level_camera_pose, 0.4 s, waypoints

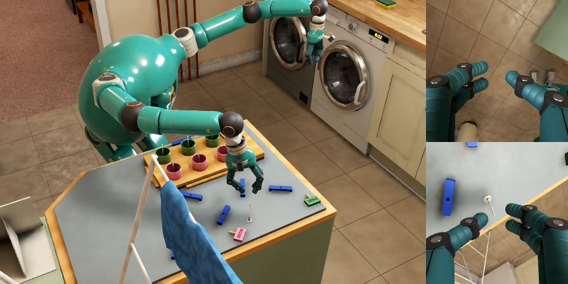R 89 984 1014, 23 97 -8, 97 -23 -2, 21, tips 0 -20 146, 12 19 147, -12 18 147. L 415 966 1786, 0 100 -1, -60 -1 -80, 21, tips 0 19 145, 12 -19 147, -12 -18 146. Base. Camera 1120, -1 62 78, 100 2 0
R522746503523597492597477498021t500500500i500500500m500500500 L604741696500600499440499420021t500500500i500500500m500500500 B500500500

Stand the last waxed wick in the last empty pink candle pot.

R522750495523597491597477496021 L604741697
